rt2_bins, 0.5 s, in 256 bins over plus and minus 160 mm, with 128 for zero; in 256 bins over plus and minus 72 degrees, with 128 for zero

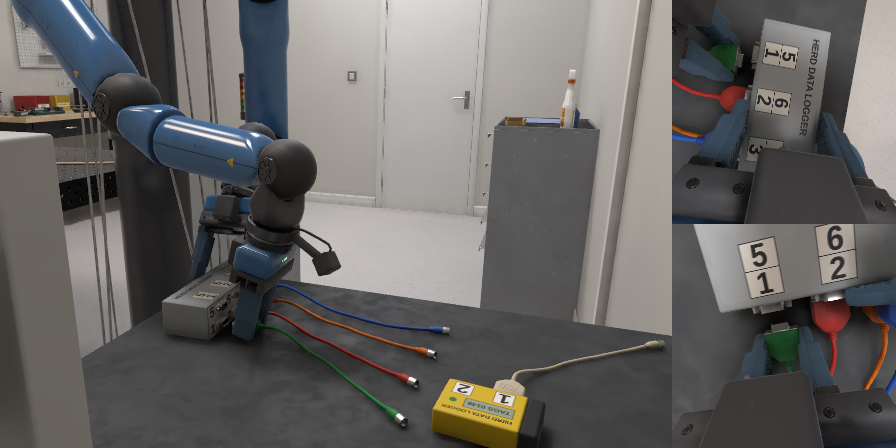R 552 17 19, -19 -18 -97, -71 70 0, 30. L 449 5 54, 42 -40 -81, -69 -72 0, 70. Base. Camera 1221 -190 346, -86 43 -26, 45 89 1

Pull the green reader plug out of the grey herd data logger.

0 134 135 156 128 128 128 255 127 130 134 128 127 128 26 128 128 128
